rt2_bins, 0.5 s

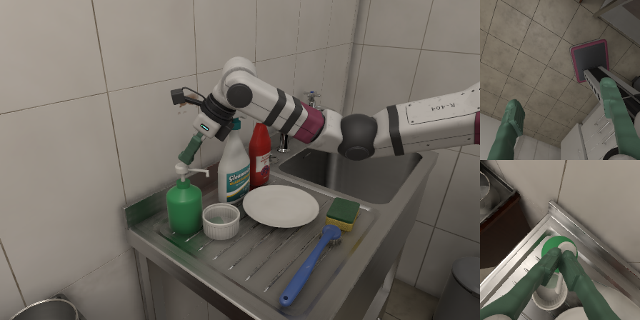R 640 -454 195, 52 -17 -84, -31 -95 0, 0. L 272 287 371, 0 0 -100, 0 -100 0, 100. Camera 594 198 499, -10 -89 -44, -99 10 1

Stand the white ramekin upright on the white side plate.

0 70 170 95 131 142 129 163 128 128 128 128 128 128 0
